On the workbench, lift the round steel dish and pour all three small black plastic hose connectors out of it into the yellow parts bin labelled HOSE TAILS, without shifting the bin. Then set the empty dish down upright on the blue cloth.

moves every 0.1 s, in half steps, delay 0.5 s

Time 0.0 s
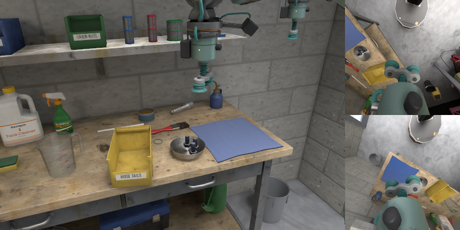C525 R597532464499600500454499411040e609484392 L514544378500600500454500411040e546493308

hold
R494504500
R483510500
R463524503500498500500
R441538506500496500500
R424552506500492500500
R412560506500486500500
R410564506500480500500
R410566506500476500500
R412568506500474500500
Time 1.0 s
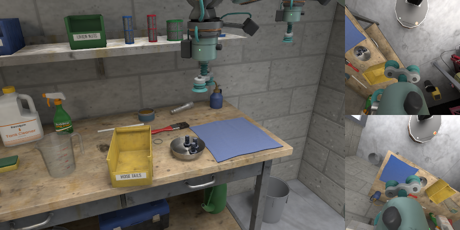C525 R594535464499600500455499411040e605485392 L514544378500600500454500411040e546493308

R414570507501472501500
R414572507501470501500
R414572505500470500500
R415572506499472501500
R417574507500472503500
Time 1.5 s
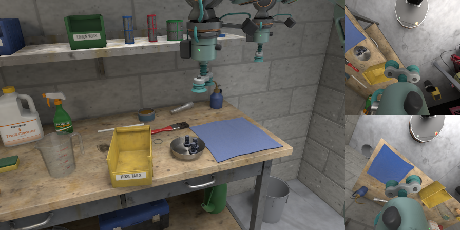C525 R570552466500600499470499405040e589491395 L514544378500600500454500411040e546493308

R419576507501472501500
R419576505501470501500
R419576505501470501500
R421578506501472501500e452562528
R424580506500474500500e455566528
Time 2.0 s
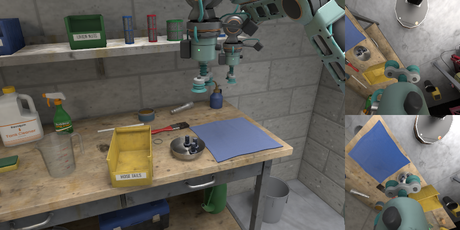C525 R550568467501600499493499400040e573501400 L514544378500600500454500411040e546493308

R424582506500476500500
R426582506500480503500
R429584506500484503500
R436582504501490501500
R443578503501496501500
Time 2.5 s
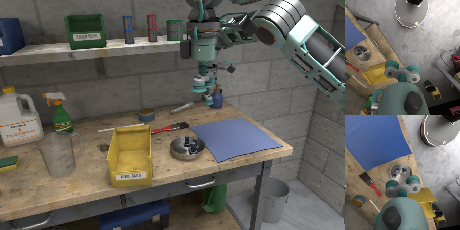C525 R526590469501600500521500402040e561515407 L514544378500600501454500411040e546493308

R458562503
R475542503
R489522503
hold
hold
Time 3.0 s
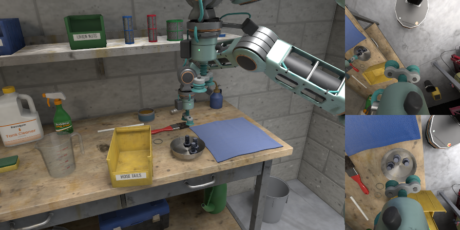C525 R508612470501600500535499406040e552533416 L514544378500600500454500411040e546493308

R500498500
hold
R499508501
R500520503
R501544504
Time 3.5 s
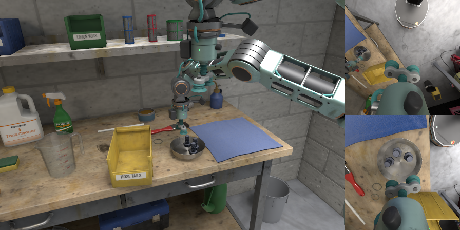C525 R503620471500600500535500406040e550541420 L514544378500600500454500411040e546493308

R501570504
R499586501
R500590500
R501576499
R501554499
R501534499
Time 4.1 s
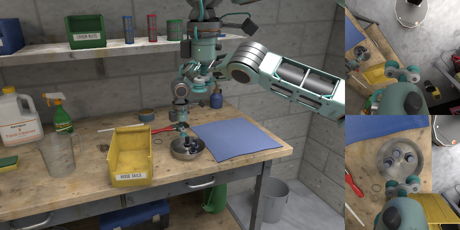C525 R503623471500600500535500406040e549544420 L514544378500600500454500411040e546493308

R500522500500500500460
R499514499
hold
R499504499
R500502500
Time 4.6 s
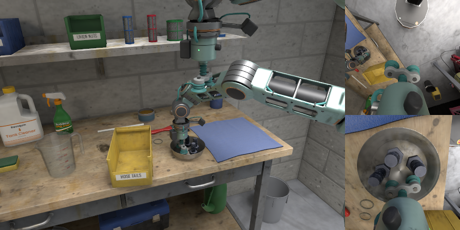C525 R503645472500600500535500406040e546556422 L514544378500600500454500411040e546493308

hold
hold
R500500500
R500490500
R499476499
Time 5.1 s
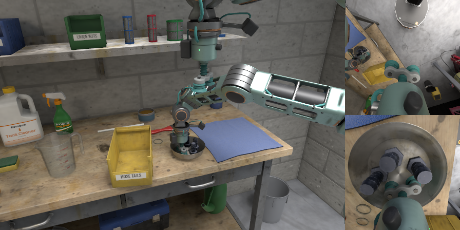C525 R503648472500600500535500406000e546559423 L514544378500600500454500411040e546493308

R496446496
R491422492500502500500
R482398485501506501500
R472392475500510500500
R459396462500512500500
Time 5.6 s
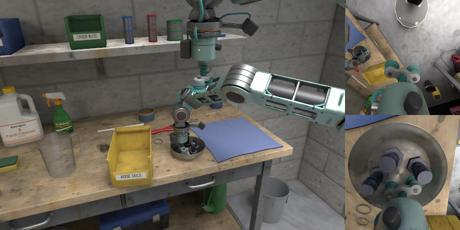C525 R503648472500600500535500406000e546558423 L514544378500600500454500411040e546493308

R448408454500510500500
R435422444499510501500
R426436435499512501500
R421454430499512504500
R416468425499510510500e487522493
